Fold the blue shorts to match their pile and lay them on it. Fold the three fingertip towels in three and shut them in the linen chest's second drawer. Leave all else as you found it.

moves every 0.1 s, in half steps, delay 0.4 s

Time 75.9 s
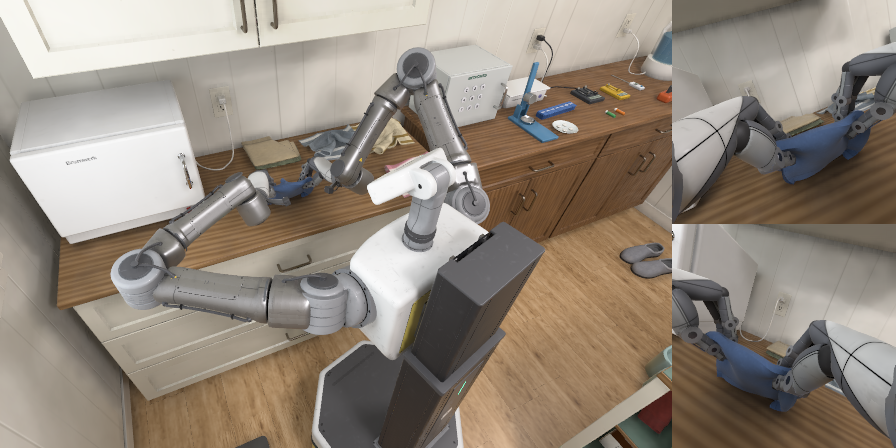C545 R481708508444580523455448573004t516535636i524554635m507557637r489552632e562615509 L456708497516580558529552420004t516464635i526446636m506442637r489448632e405672376

R491458525500498500500t503522493 L491458525501492506500t502479493
R491460525t503522493 L492460523501492503500t502479493
R489462524t503522493 L489464524501494503500t502479493
R489464524t503522493 L489466524502496504500t502479493
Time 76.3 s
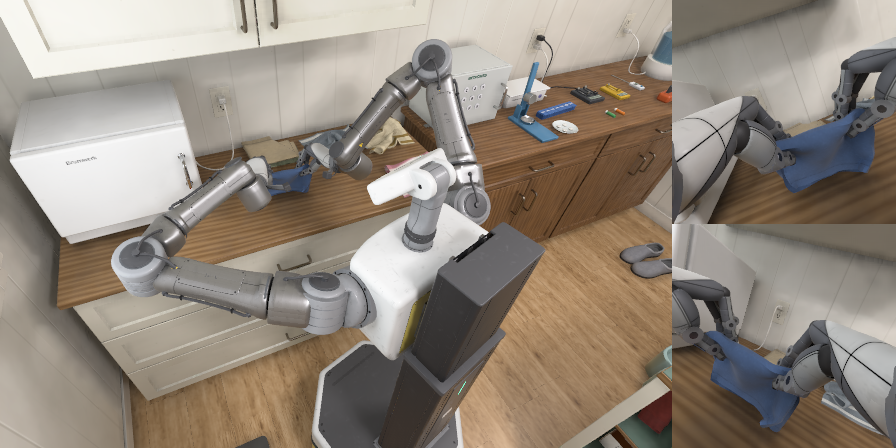C545 R478699513444580522454448572004t516535636i524554635m507557637r489552631e570608507 L453699502511580559531554422004t516464635i526446636m506442637r489448632e406666380

R488468526t503522493e515498502 L489468524502496501500t502479493
R491472525t503522493e519508512 L489470524502494501500t502479493
R492474523t503522493e515506510 L490474522t502479493
R493478519t503522493e507502504 L494478520501496503500t502479493
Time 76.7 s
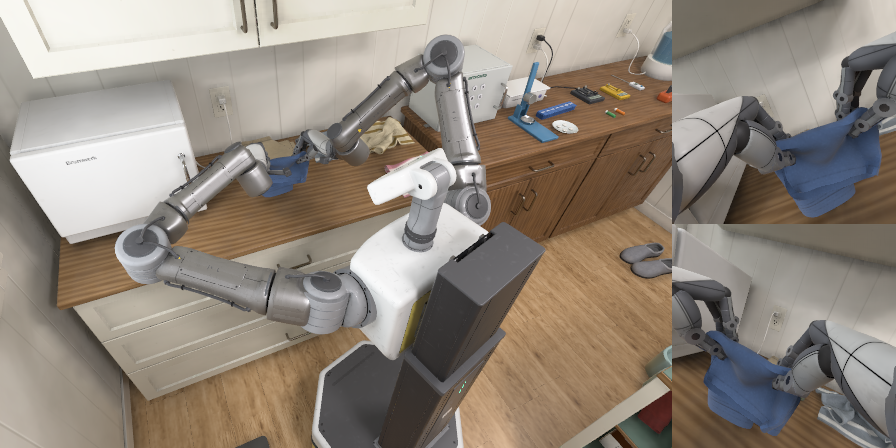C545 R475689520444580522453448572004t516535636i524554635m507557637r489552631e578604504 L450690509506580560534555424004t516464635i526446636m506442637r489448632e408661386

R496486510t503522493 L496486510t502479493
Rt503522493 Lt502479493
Rt503522493 L501498498502500501500t502479493
Rt503522493 Lt502479493
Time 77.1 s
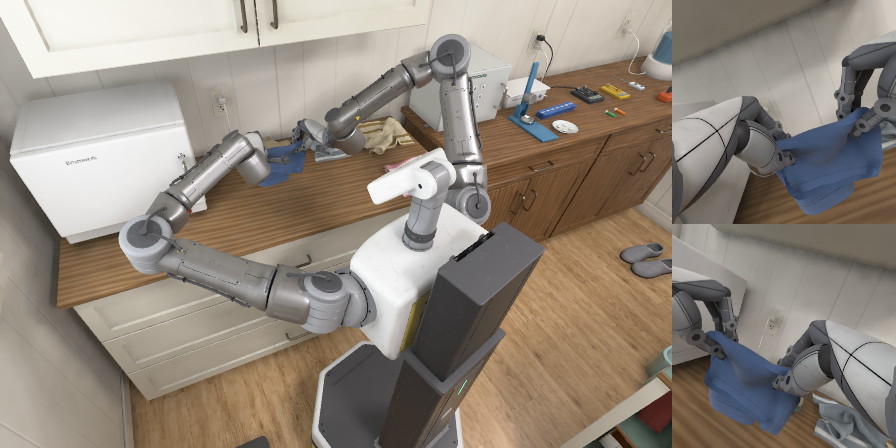C545 R473685525444580522453448572004t516535636i524554635m507557637r489552631e581604506 L448685513504580560536555425004t516464635i526446636m506442637r489448632e409659389

Rt503522493 Lt502479493
Rt503522493 Lt502479493
Rt503522493 Lt502479493
Rt503522493 L500498496t502479493
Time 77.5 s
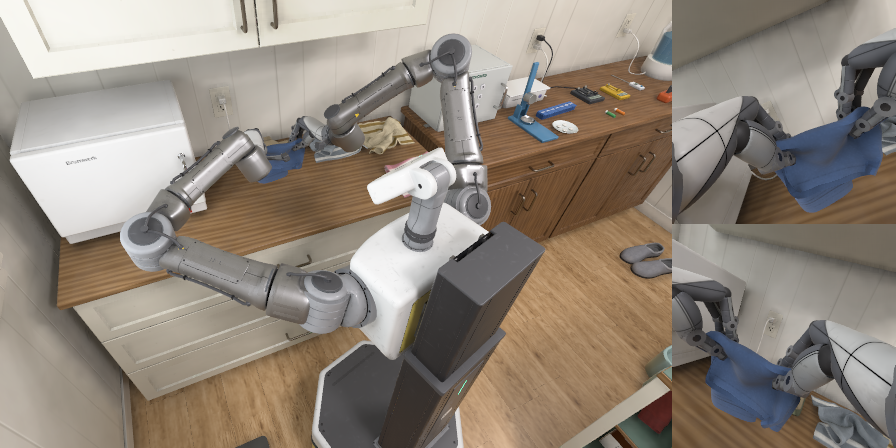C545 R473684526444580522453448572004t516535636i524554635m507557637r489552631e581604506 L448684514502579561536556425004t516464635i526446636m506442637r489448632e409658390

Rt503522493 Lt502479493
Rt503522493 Lt502479493
Rt503522493 Lt502479493
Rt503522493 Lt502479493
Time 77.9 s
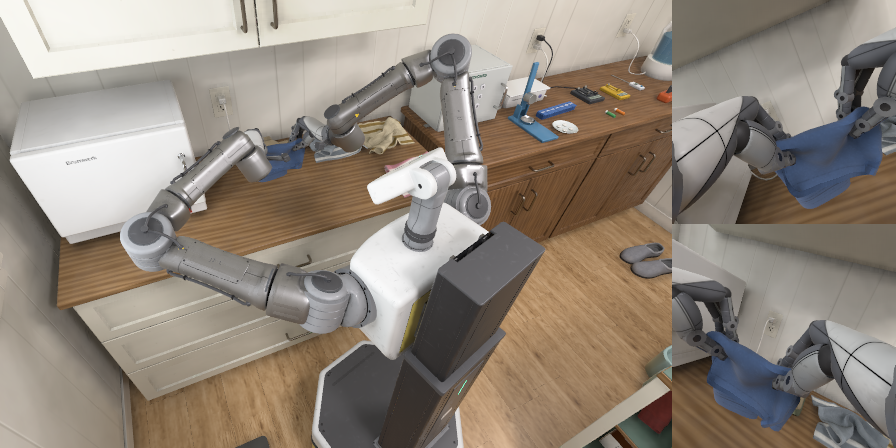C545 R473684526444580522453448572004t516535636i524554635m507557637r489552631e581604506 L448684514502579561536556425004t516464635i526446636m506442637r489448632e409658390

Rt503522493 Lt502479493
R502496497t503522493 Lt502479493
Rt503522493 Lt502479493
Rt503522493 Lt502479493
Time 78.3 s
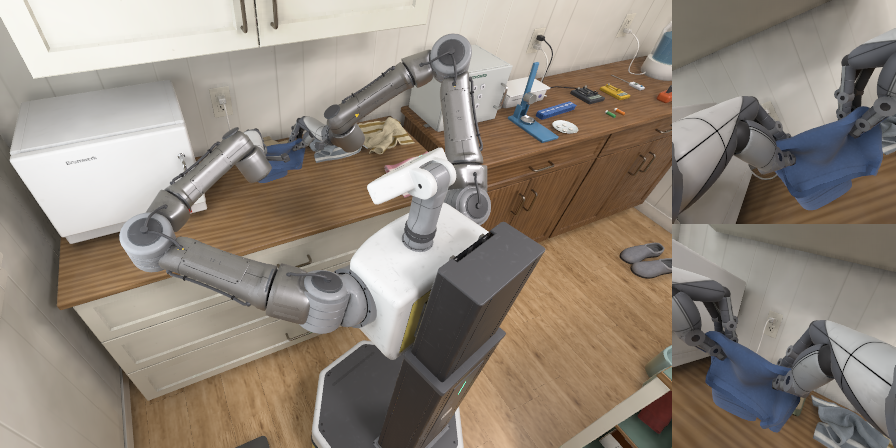C545 R473684526444580522453448572004t516535636i524554636m507557636r489552631e581604506 L448684514502579561536556425004t516464635i526446636m506442637r489448632e409658390

Rt503522493 Lt502479493
Rt503522493 Lt502479493
R501498498t503522493 L499498497t502479493
R497498493501498498500t503522493 L497498493t502479493 B501500498
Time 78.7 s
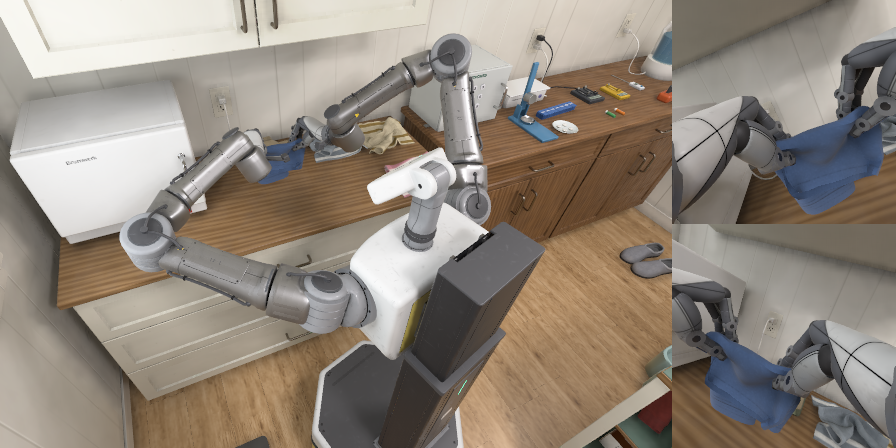C545 R473684525444580522453448572004t516535636i524554635m507557637r489552631e581604506 L448684514502579561536556425004t516464635i526446636m506442637r489448632e409658390

R493498488t503522493 L492498486500498500500t502479493 B501499495
R486498484500496500500t503522493 L488498478500496500500t502479493 B502498492
R482498477t503522493 L484498473500496500500t502479493 B503497490
R478498472502494501500t503522493 L480498468500494500500t502479493e494492468 B505496487
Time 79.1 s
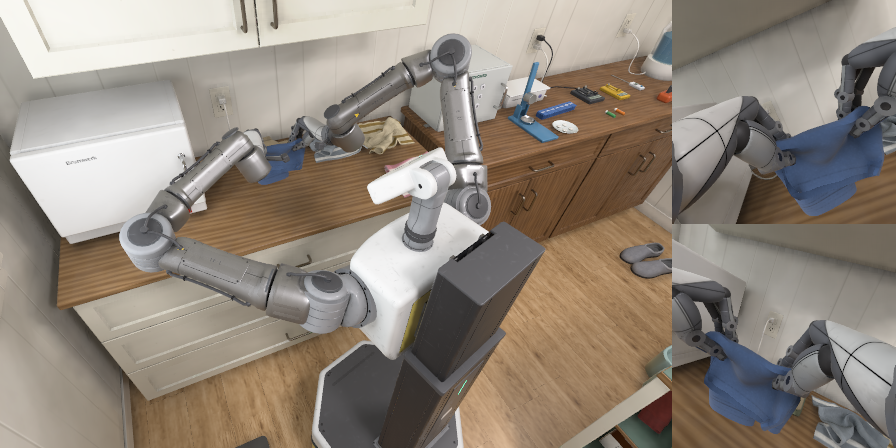C545 R472684525445580522453448571004t516535636i524554636m507557636r489552631e581604505 L447684514502579561536556425004t516464635i526446636m506442637r489448632e409658390

R472498466502492501500t503522493 L475500461500494500500t502479493 B505496484
R469498463499492502500t503522493 L471498456499492502500t502479493 B505496482
R466498460500492500500t503522493e463498488 L467498451499492502500t502479493 B506495481
R464496456500492500500t503522493e458496485 L467496448500492500500t502479493 B507494479
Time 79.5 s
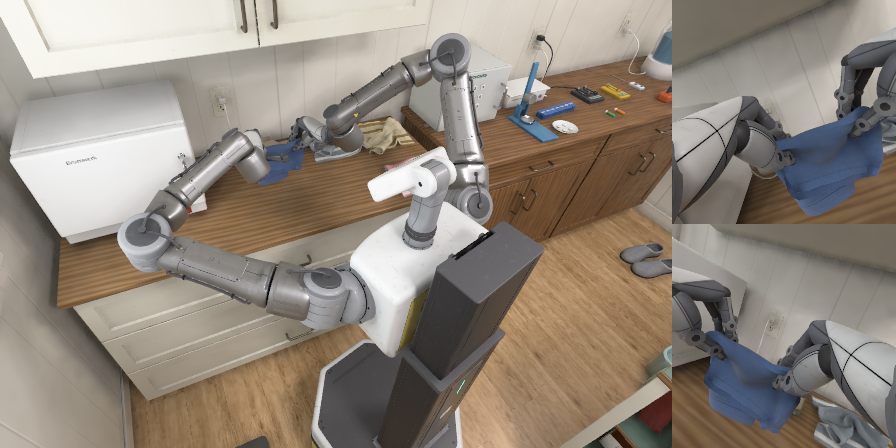C545 R472684525445580522453448571004t516535636i524554635m507557636r489552631e580604505 L447684513503579561536556425004t516464635i526446636m506442637r489448632e408658390

R462498455500492500500t503522493e460500489 L465498447500490500500t502479493 B507494478
R462500455500490500500t503522493e462502490 L465498447500490500500t502479493 B507494478
R462498455499490502500t503522493e462502490 L465498447499492502500t502479493 B507494478
R462496455499492502500t503522493 L466498445497492501500t502479493 B506495478
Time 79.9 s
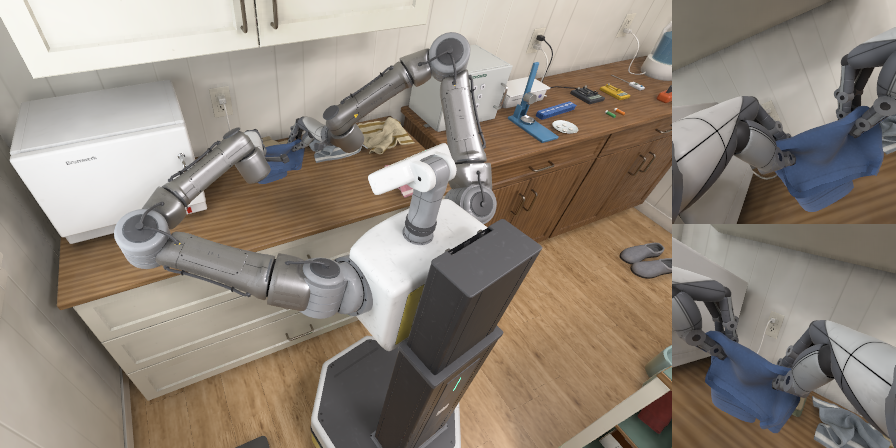C545 R472684525445580522452448571004t516535636i524554636m507557636r489552631e580603506 L447684513502579561536556426004t516464635i526446636m506442637r489448632e407656391

R464496456500492500500t503522493 L468498449498492499500t502479493 B506495479
R468498458500492500500t503522493 L469498452500492500500t502479493 B506495481
R470498465500492500500t503522493 L473498457499492502500t502479493 B506495482
R474498469500492500500t503522493 L479498463499494502500t502479493 B505496484
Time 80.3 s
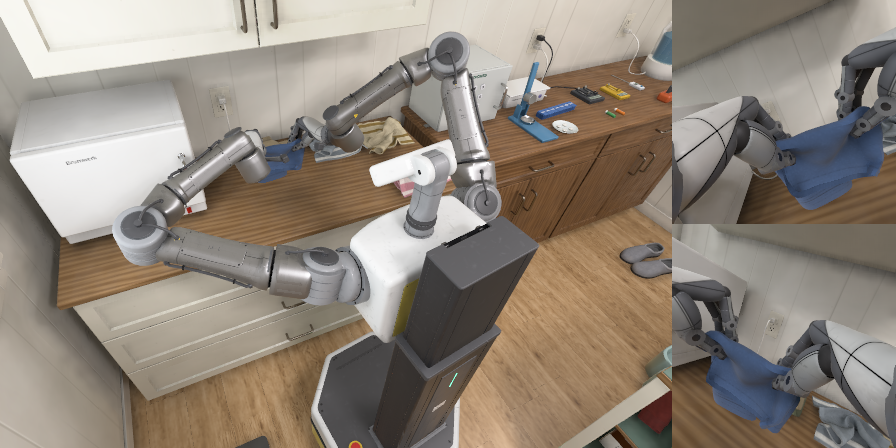C545 R472684525445580522453448571004t516535636i524554636m507557636r489552631e579603505 L447684513502579561536556425004t516464635i526446636m506442637r489448632e406654392

R479498473501494503500t503522493 L482498469500494500500t502479493 B504497487
R483498478501496503500t503522493 L484498473t502479493 B503497489
R487496483500496500500t503522493e484500492 L487496480500498500500t502479493 B502498492
R495496490t503522493 L496496488499498502500t502479493 B502499495
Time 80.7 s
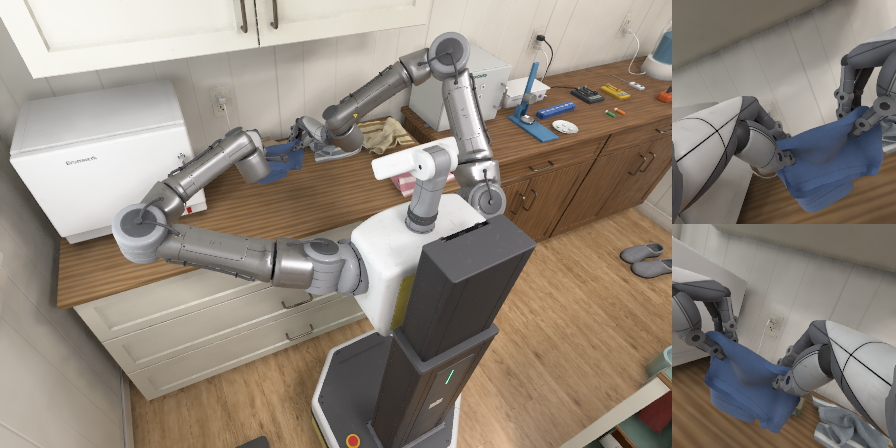C545 R472684525445581522452448571004t516535636i524554636m507557636r489552631e580603505 L447684514502579561536556425004t516464635i526446636m506442637r489448632e406653392

Rt503522493 L500498493t502479493
Rt503522493 Lt502479493
Rt503522493 Lt502479493
Rt503522493 Lt502479493
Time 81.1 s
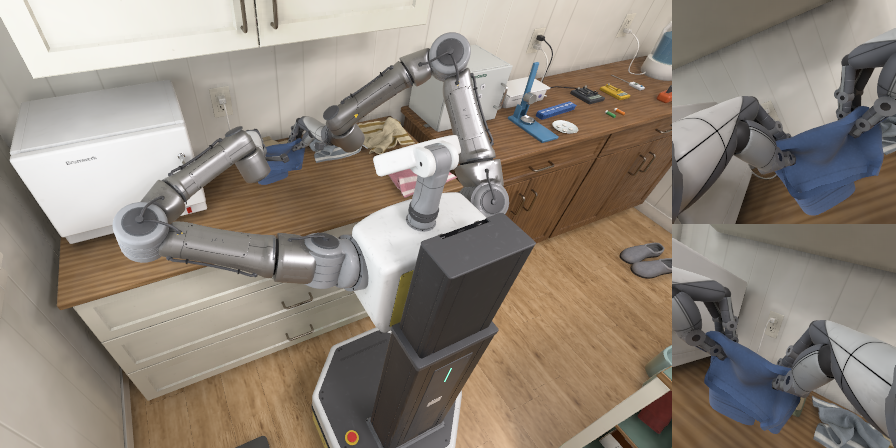C545 R472684525445580522453448571004t516535636i524554636m507557637r489552631e580603505 L448684514503579561536556425004t516464635i526446636m506442637r489448632e406652392

Rt503522493 Lt502479493
Rt503522493 Lt502479493
Rt503522493 Lt502479493
Rt503522493 Lt502479493
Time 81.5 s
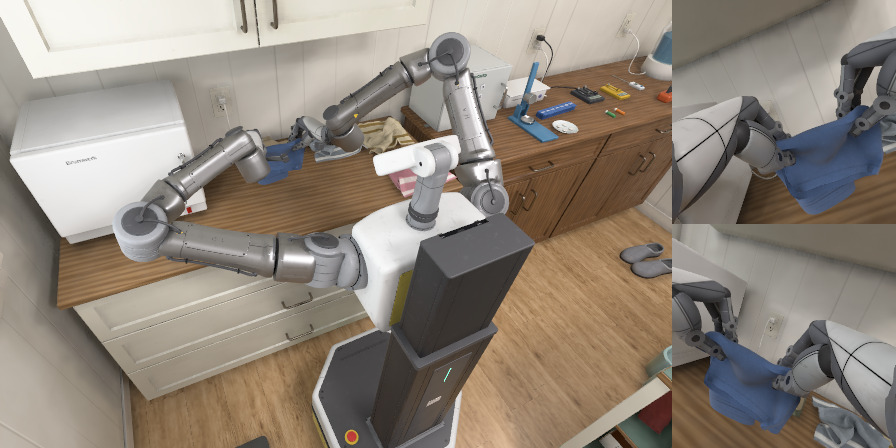C545 R472684525444580522453448571004t516535636i524554636m507557636r489552631e580603505 L447684514502580560536556425004t516464635i526446636m506442637r489448632e406652392

Rt503522493 Lt502479493
Rt503522493 Lt502479493
Rt503522493 Lt502479493
Rt503522493 Lt502479493
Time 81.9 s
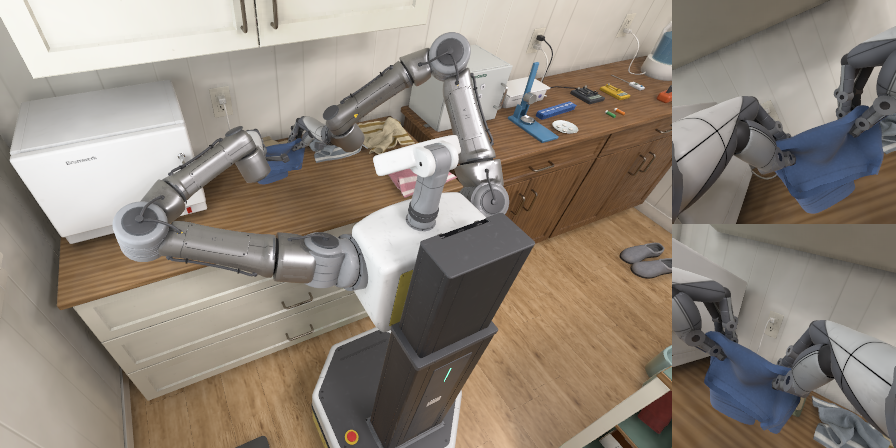C545 R472684525444580522453448571004t516535636i524554636m507557637r489552631e580603505 L447684514502580560536556425004t516464635i526446636m506442637r489448632e406652392

Rt503522493 Lt502479493
Rt503522493 Lt502479493
Rt503522493 Lt502479493
Rt503522493 Lt502479493
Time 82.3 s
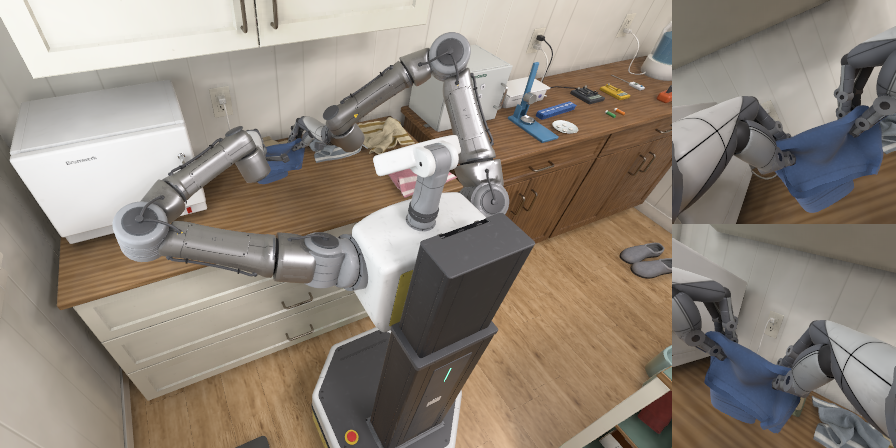C545 R472684525444580522453448571004t516535636i524554636m507557637r489552631e580603505 L447684514502580560536556425004t516464635i526446636m506442637r489448632e406652392

R503498499t503522493 L503498499t502479493
R500496512t503522493 L500496512t502479493
R496494526t503522493 L496494526t502479493
R494494536t503522493 L491494537t502479493
R490494541t503522493 L489494540t502479493
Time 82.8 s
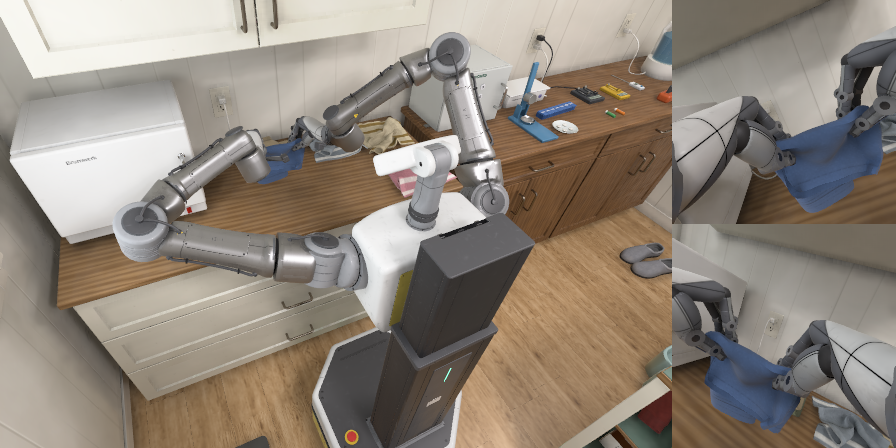C545 R472684525444580522453448571004t516535636i524554636m507557637r489552631e580603505 L447684514502580560536556425004t516464635i526446636m506442637r489448632e406652392

R489494543t503522493 L489494543t502479493
R489494543t503522493 L489492543t502479493
R489494547t503522493e490512508 L487494546t502479493
R488494549t503522493 L486496548t502479493
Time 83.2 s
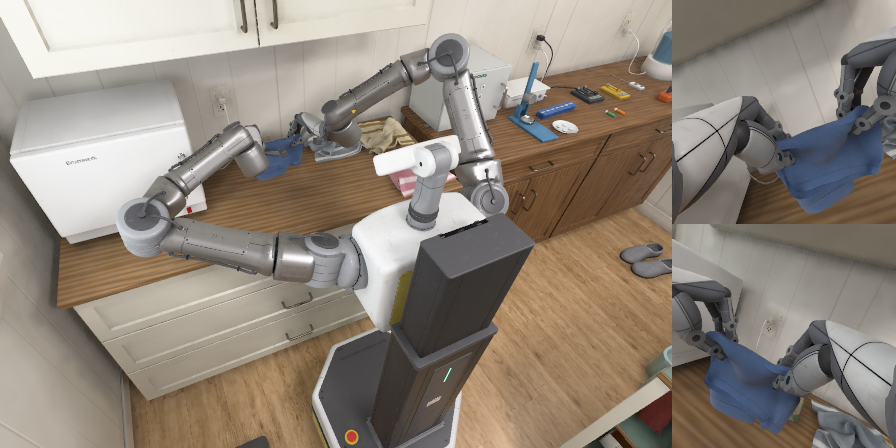C545 R470683533445580522453448571004t516535636i524554636m507557637r489552631e580605507 L445683521503580560536555425004t516464635i526446636m506442637r489448632e406653398

R485494550t503522493 L485496550t502479493
R484494551t503522493 L484496551t502479493
R484496554t503522493 L483496553t502479493
R486498552t503522493 L484496551t502479493
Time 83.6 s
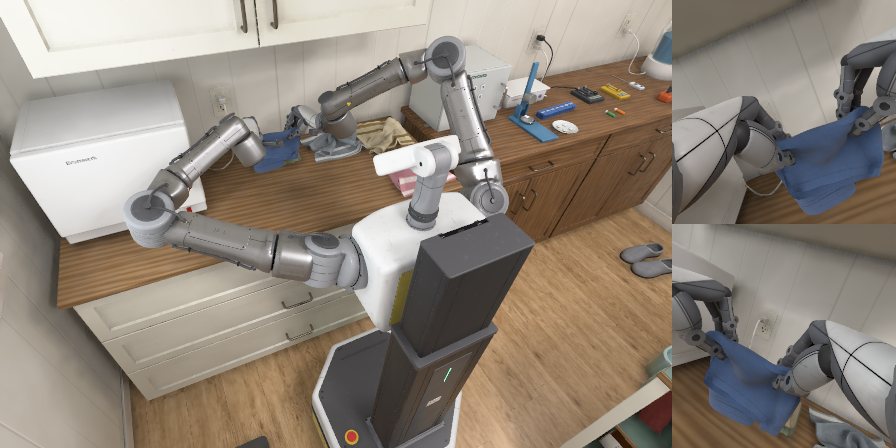C545 R467683542445580521452448571004t516535636i524554636m507557637r489552631e579606509 L442683531503580560536555425004t516464635i526446636m506442637r489448632e406655404

R484496551t503522493e475518506 L484496551t502479493
R484498551t503522493e470518502 L484496551t502479493
R485498550t503522493 L482498550t502479493
R485500550t503522493 L483500549t502479493e513504544
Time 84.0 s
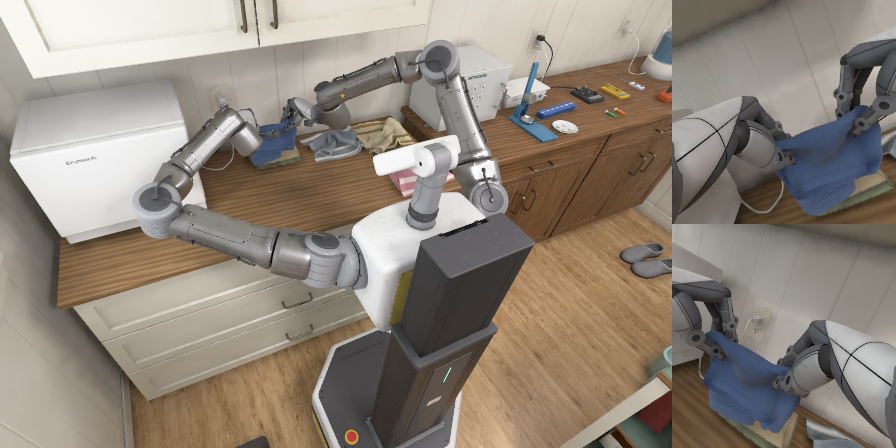C545 R462682556445581521452448571004t516535636i524554636m507557637r489552631e576611511 L437683544503580560536555425004t516464635i526446636m506442637r489448632e407657416

R486500548t503522493 L484500547t502479493
R487500546t503522493 L485500545t502479493
R486500544t503522493 L486500544t502479493
R487502539t503522493 L487502539t502479493
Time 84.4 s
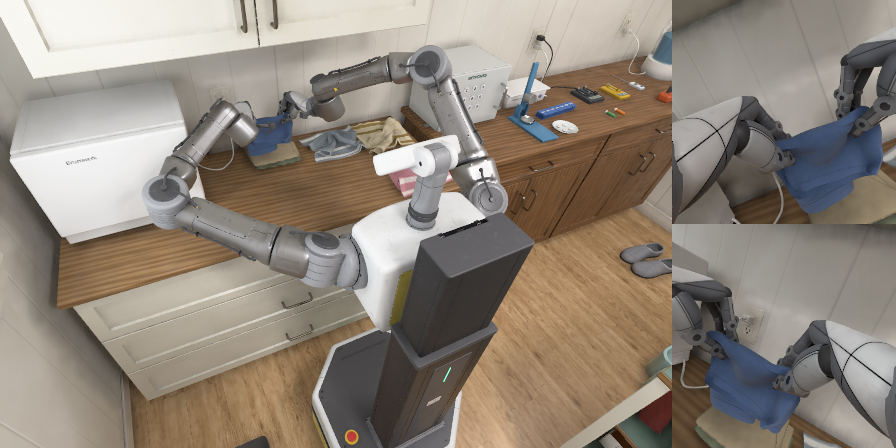C545 R458683567445581521452448571004t516535636i524554636m507557637r489552631e570614512 L433683556503580560536555425004t516464635i526446636m506442637r489448632e410658424

R489502536t503522493 L487500535t502479493
R491500532t503522493 L488500533t502479493
R496496521t503522493 L494498520t502479493
R500496507t503522493 L500498504t502479493
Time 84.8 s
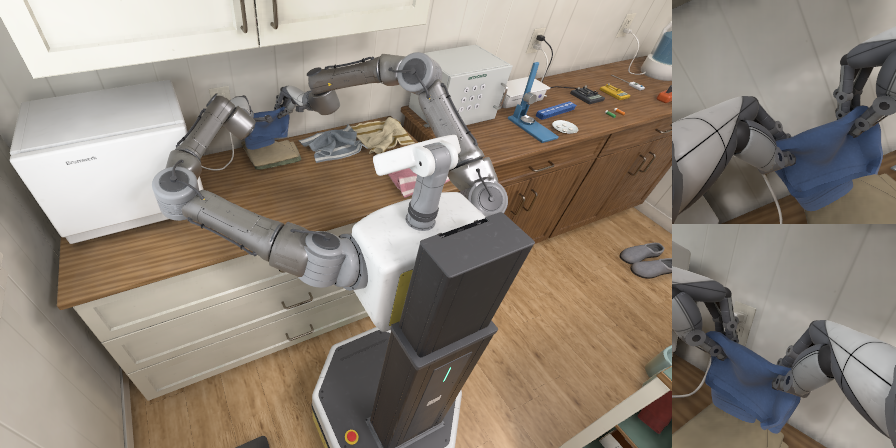C545 R454684577445581521452448571004t516535636i524554636m507557637r489552631e562618511 L430684566503580560536555425004t516464635i526446636m506442637r489448632e412659432

Rt503522493 Lt502479493
Rt503522493 Lt502479493
Rt503522493 Lt502479493
Rt503522493 Lt502479493
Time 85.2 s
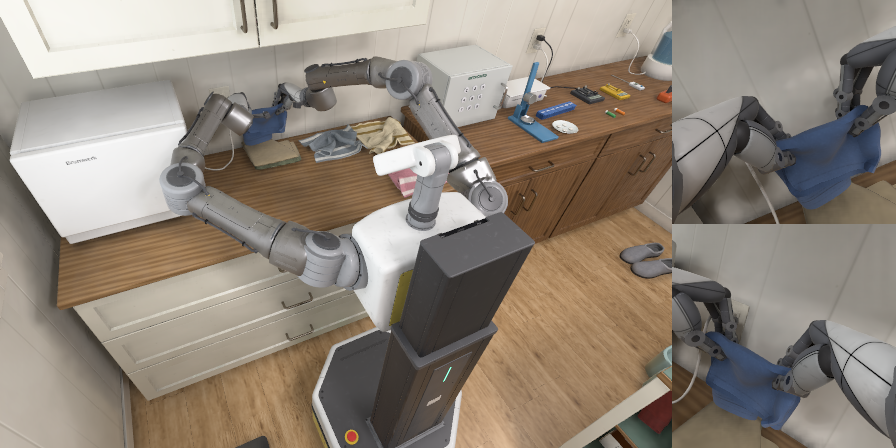C545 R452684582444580521452448571004t516535636i524554636m507557637r489552631e557620508 L428684570502580560536556425004t516464635i526446636m506442637r489448632e414660436

Rt503522493 Lt502479493
R507500497t503522493 Lt502479493
Rt503522493 Lt502479493
Rt503522493 Lt502479493
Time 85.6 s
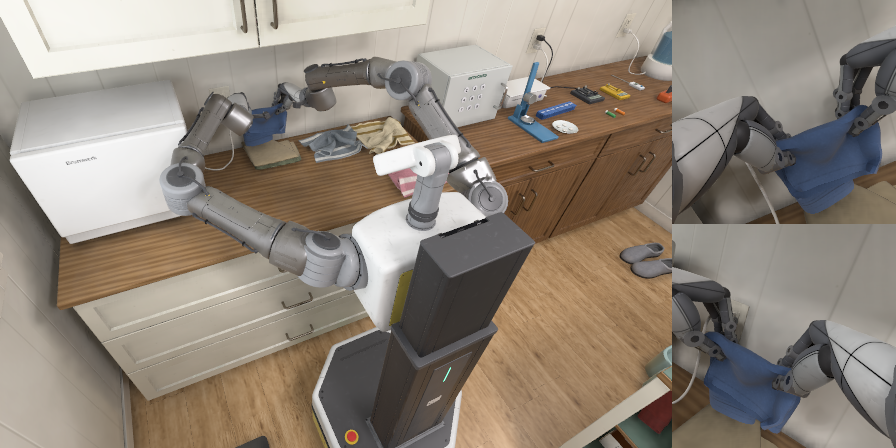C545 R452684582444580522453448571004t516535636i524554636m507557637r489552631e557621509 L428684570502580560536556425004t516464635i526446636m506442637r489448632e414660436

Rt503522493 Lt502479493
Rt503522493 Lt502479493
Rt503522493 Lt502479493
Rt503522493 Lt502479493
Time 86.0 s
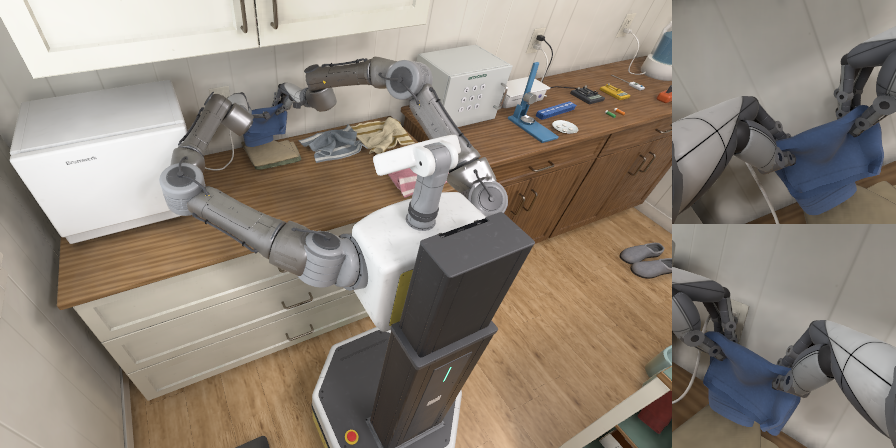C545 R452684582444580522453448571004t516535636i524554636m507557637r489552631e557621509 L428684570502580560536556425004t516464635i526446636m506442637r489448632e414660436

Rt503522493 Lt502479493
R506498499t503522493 L502498501t502479493
R502500508t503522493 L499498509t502479493
R498500518t503522493 L495498518t502479493
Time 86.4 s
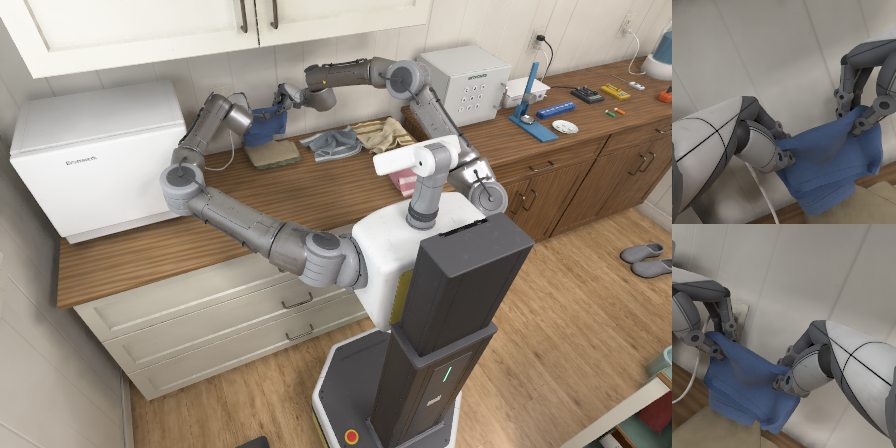C545 R452684582444580522453448571004t516535636i524554636m507557637r489552631e557621509 L428684570502580560536556425004t516464635i526446636m506442637r489448632e414660436

R497500524t503522493 L492500523t502479493
R505498489t503522493 L500498500t502479493
R508500479t503522493 Lt502479493
Rt503522493 Lt502479493
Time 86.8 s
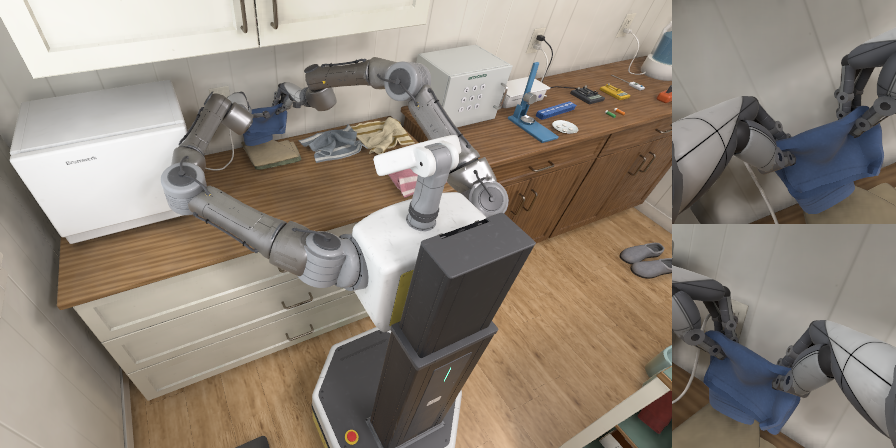C545 R452684584444580522453448571004t516535636i524554636m507557637r489552631e556621509 L428684571502580561536556425004t516464635i526446636m506442637r489448632e414660437

Rt503522493 Lt502479493
Rt503522493 Lt502479493
Rt503522493 Lt502479493
Rt503522493 Lt502479493
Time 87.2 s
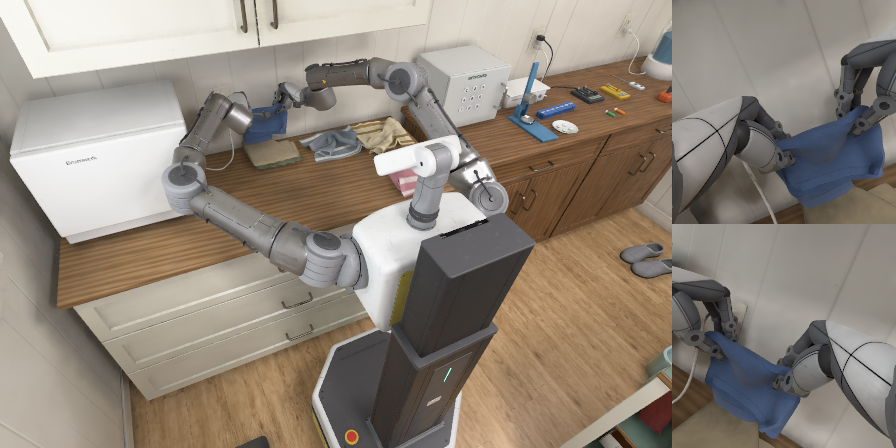C545 R452684584444580522453448571004t516535636i524554636m507557636r489552631e556622509 L428684572502580560536556425004t516464635i526446636m506442637r489448632e414660437

Rt503522493 Lt502479493
Rt503522493 Lt502479493
Rt503522493 Lt502479493
Rt503522493 Lt502479493
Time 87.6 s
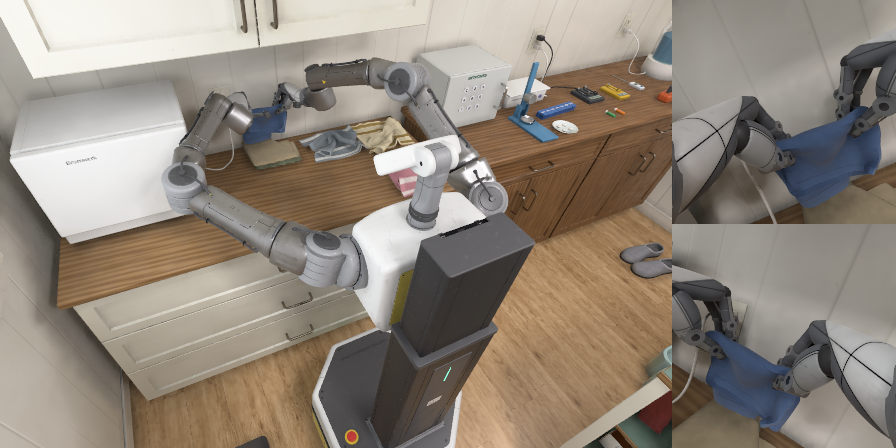C545 R452684584444580522453448571004t516535636i524554636m507557636r489552631e556621509 L428684572502580560536556425004t516464635i526446636m506442637r489448632e414660437

Rt503522493 Lt502479493
Rt503522493 Lt502479493
Rt503522493 Lt502479493
Rt503522493 Lt502479493
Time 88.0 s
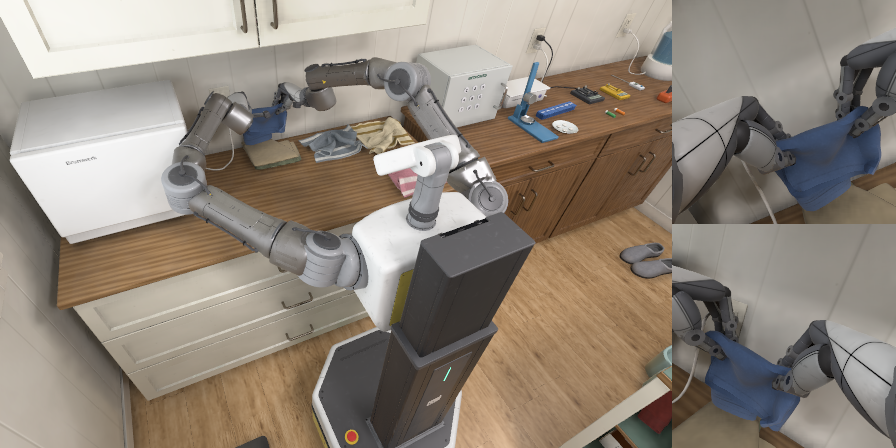C545 R452684584444580522453448571004t516535636i524554636m507557636r489552631e556621509 L428684572502580560536556425004t516464635i526446636m506442637r489448632e414660437

Rt503522493 Lt502479493
Rt503522493 Lt502479493
Rt503522493 Lt502479493
Rt503522493 Lt502479493
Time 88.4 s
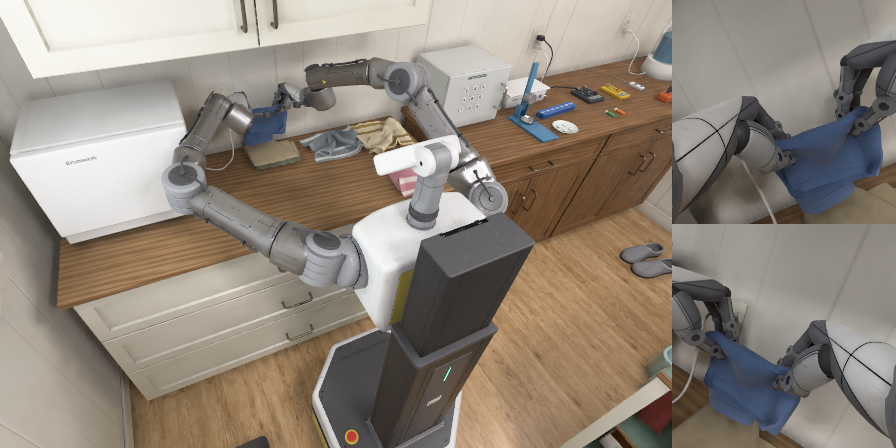C545 R452684584444580522453448571004t516535636i524554636m507557636r489552631e556621509 L428684572502580560536556425004t516464635i526446636m506442637r489448632e414660437

Rt503522493 Lt502479493
Rt503522493 Lt502479493
Rt503522493 Lt502479493
Rt503522493 Lt502479493
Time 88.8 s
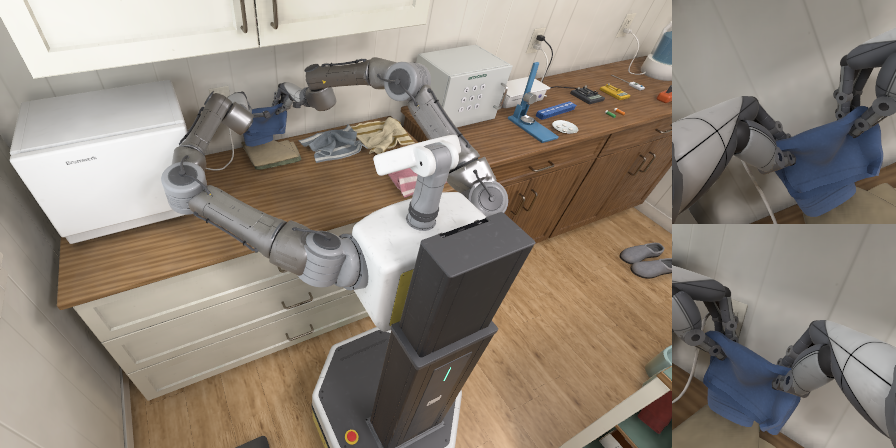C545 R452684584444580522453448571004t516535636i524554636m507557636r489552631e556621509 L428684572502580560536556425004t516464635i526446636m506442637r489448632e414660437

Rt503522493 Lt502479493
Rt503522493 Lt502479493
Rt503522493 Lt502479493
Rt503522493 Lt502479493
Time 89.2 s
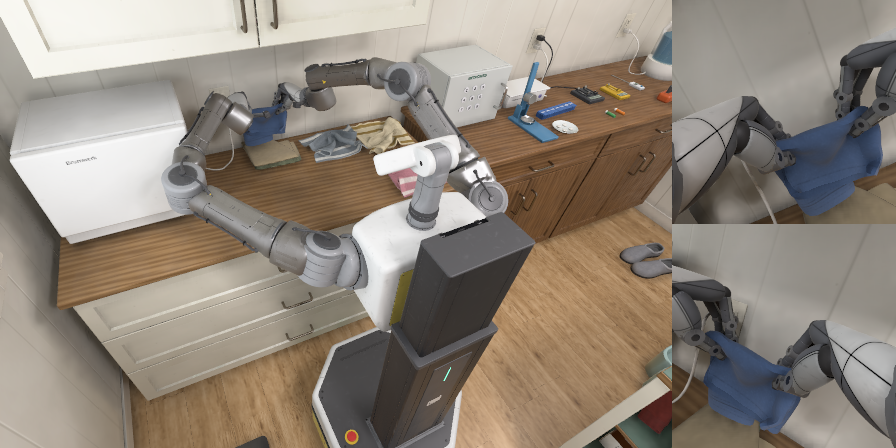C545 R452684584444580522453448571004t516535636i524554636m507557636r489552631e556621509 L428684572502580560536556425004t516464635i526446636m506442637r489448632e414660437

Rt503522493 Lt502479493
Rt503522493 Lt502479493
Rt503522493 Lt502479493
Rt503522493 Lt502479493
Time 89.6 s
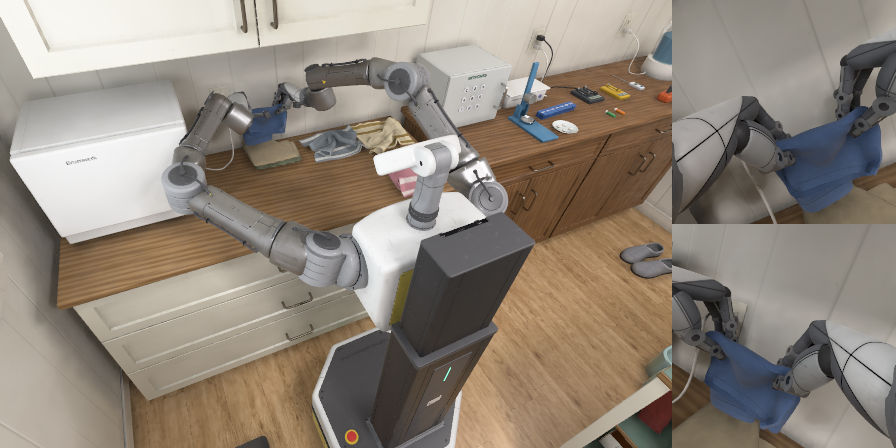C545 R452684584444580522453448571004t516535636i524554636m507557636r489552631e556621509 L428684572502580560536556425004t516464635i526446636m506442637r489448632e414660437

Rt503522493 Lt502479493
Rt503522493 L501498498t502479493e507480504
Rt503522493 Lt502479493e513454506
Rt503522493 Lt502479493e517444506
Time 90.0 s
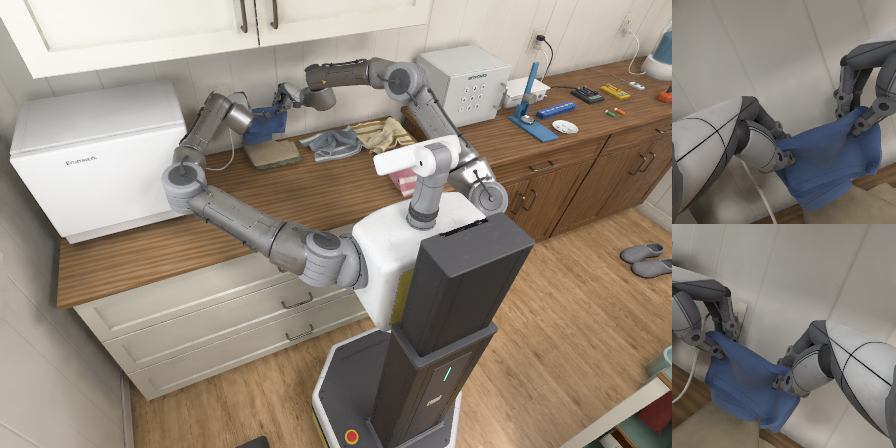C545 R452684584444580522453448571004t516535636i524554636m507557636r489552631e556621509 L428684572502580560536556425004t516464635i526446636m506442637r489448632e414660437

Rt503522493 Lt502479493e519444507
Rt503522493 Lt502479493e522446510
Rt503522493 Lt502479493e526446512
Rt503522493 Lt502479493e527450513
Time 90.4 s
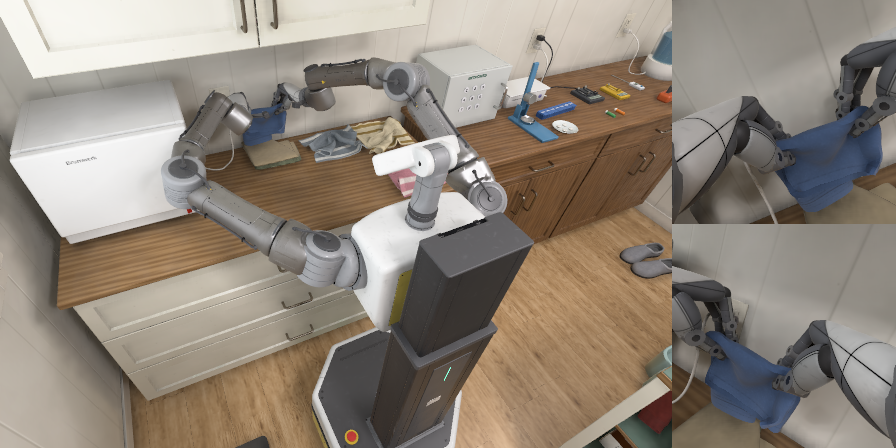C545 R452684583445580522453448571004t516535636i524554636m507557636r489552631e556621509 L427684572502579561536556425004t516464635i526446636m506442637r489448632e415655437

Rt503522493 Lt502479493e531450515
Rt503522493 Lt502479493e530458517
Rt503522493 Lt502479493
Rt503522493 Lt502479493
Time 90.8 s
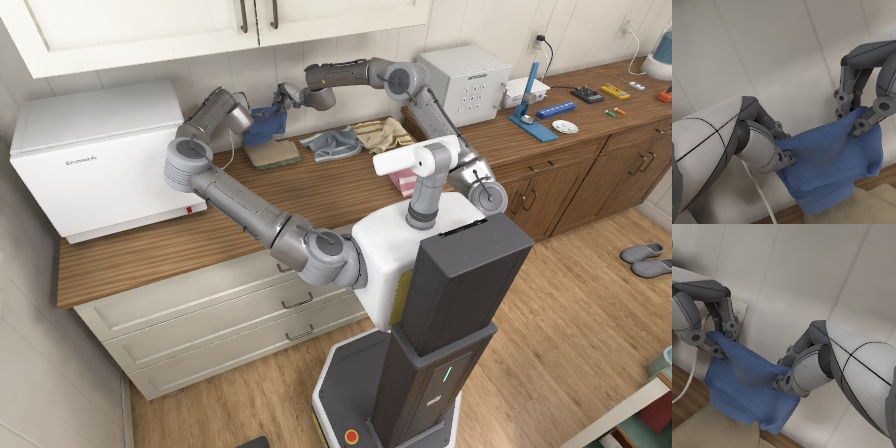C545 R452684584444580522453448571004t516535636i524554636m507557636r489552631e556621509 L427684572503579561536556425004t516464635i526446636m506442637r489448632e420642438

Rt503522493 Lt502479493
Rt503522493 Lt502479493
Rt503522493 Lt502479493
Rt503522493 Lt502479493
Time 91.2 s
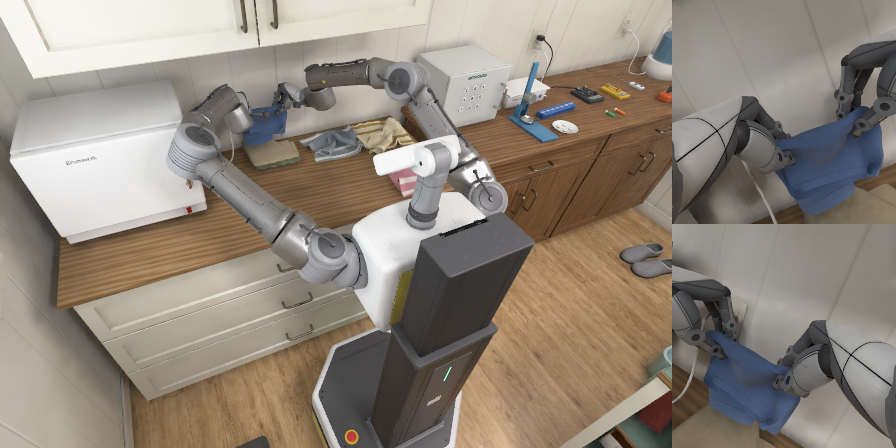C545 R452684583444580522453448571004t516535636i524554636m507557636r489552631e556621509 L427684572502580561536556425004t516464635i526446636m506442637r489448632e424634439

Rt503522493 Lt502479493
Rt503522493 Lt502479493
Rt503522493 Lt502479493
Rt503522493 Lt502479493
R506498499t503522493 L503498499t502479493
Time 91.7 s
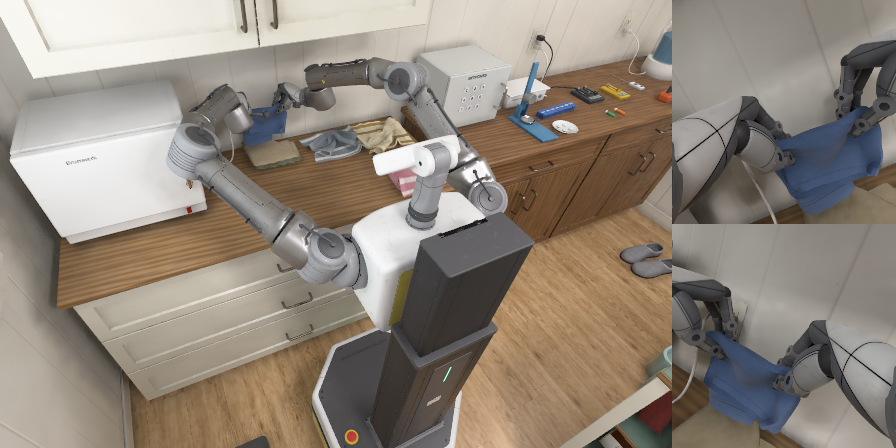C545 R452684584444580522453448571004t516535636i524554636m507557636r489552631e556621509 L427684572502580560536556425004t516464635i526446636m506442637r489448632e424634439

R503500507t503522493 L501498506498496499500t502479493
R499500513t503522493 L497498512495492497500t502479493e526486531
R496498517t503522493 L495500518492492497500t502479493
R498498518t503522493 L494498520492490497500t502479493
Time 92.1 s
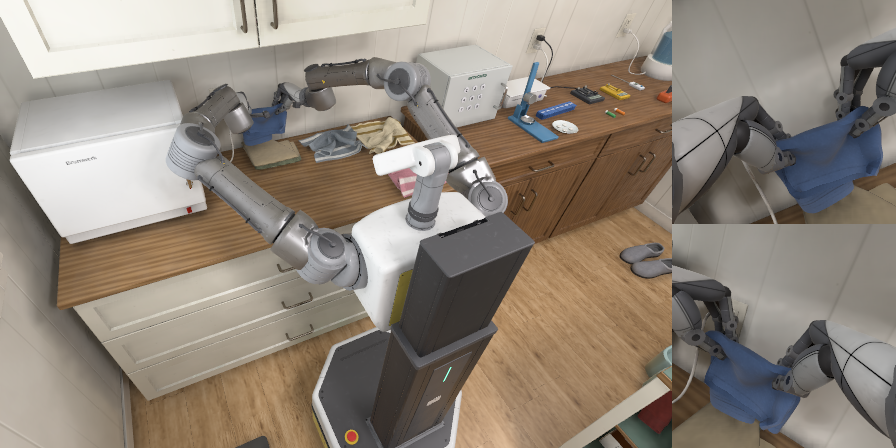C545 R452684584444580522453448571004t516535636i524554636m507557636r489552631e556621509 L427684572502580560536556425004t516464635i526446636m506442637r489448632e424634439

R498500518t503522493 L494498517492488497500t502479493
R496502517t503522493 L494500517494490498500t502479493
R495506518t503522493 L495506518496494500500t502479493e517512532
R496512517500500500500t503522493 L495512516497496498500t502479493e514518530
